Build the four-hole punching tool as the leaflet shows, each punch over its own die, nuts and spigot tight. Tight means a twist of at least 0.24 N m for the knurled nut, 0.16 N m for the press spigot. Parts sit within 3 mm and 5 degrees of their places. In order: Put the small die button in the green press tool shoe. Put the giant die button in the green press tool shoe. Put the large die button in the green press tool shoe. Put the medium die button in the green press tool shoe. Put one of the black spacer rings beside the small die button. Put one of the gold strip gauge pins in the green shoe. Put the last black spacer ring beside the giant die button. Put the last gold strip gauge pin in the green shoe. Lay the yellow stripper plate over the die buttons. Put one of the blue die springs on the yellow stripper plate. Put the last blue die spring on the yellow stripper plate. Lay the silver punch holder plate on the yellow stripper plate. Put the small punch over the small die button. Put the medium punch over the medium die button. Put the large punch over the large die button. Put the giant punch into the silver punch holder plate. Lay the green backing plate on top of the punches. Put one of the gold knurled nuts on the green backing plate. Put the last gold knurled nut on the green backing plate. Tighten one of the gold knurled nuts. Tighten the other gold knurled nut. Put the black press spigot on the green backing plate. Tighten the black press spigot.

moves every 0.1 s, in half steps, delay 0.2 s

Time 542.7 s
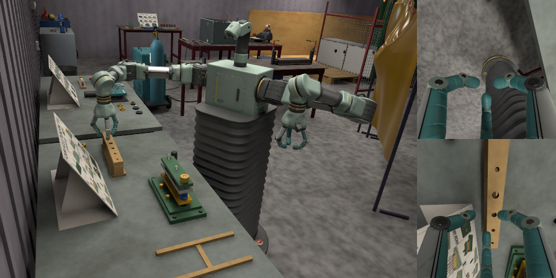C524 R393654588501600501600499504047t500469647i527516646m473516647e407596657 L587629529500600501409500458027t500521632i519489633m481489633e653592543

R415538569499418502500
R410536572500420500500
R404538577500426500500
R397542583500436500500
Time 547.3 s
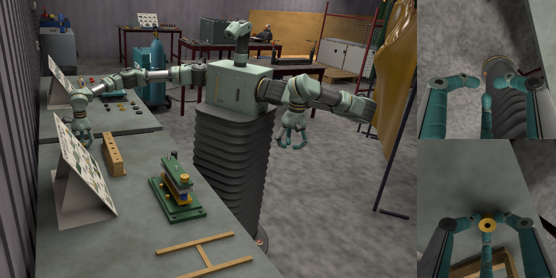C524 R357683616500600500562500579026t500480646i519512646m482510646e407608664 L587629529500600501409500458027t500521632i519489633m481489633e653592543

R502482501
R504462501
R512434494
R530416487500496500500
R563416463500482500500t500515493i482488490m518490490
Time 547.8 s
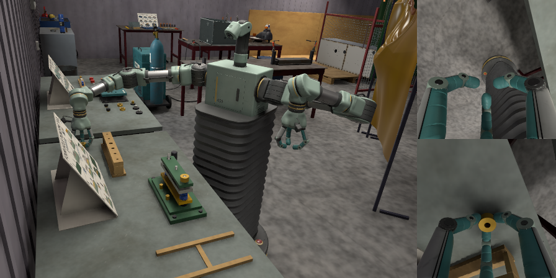C524 R357680616500600500562500578025t500480646i519511646m483510646e406605666 L587629529500600501409500458027t500521632i519489633m481489633e653592543

R596430443499464502500t500517492i480487489m520488488
R618446427499444502500t500519491i477486487m522487487
R627454426500430503500
R622460425500422503500
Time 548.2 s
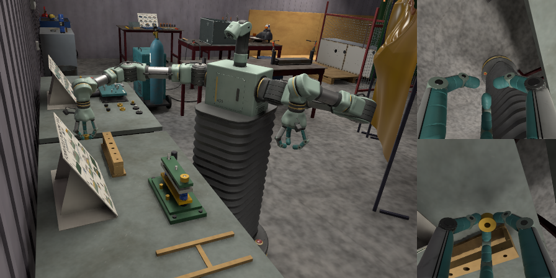C524 R369667608499600500550501586025t500480646i519511646m483510646e406598669 L587629530500600501409500458027t500521632i519489633m481489633e653592543

R616464427500420503500
R608468431502418501500
R600470435502418501500
R596474437500418503500
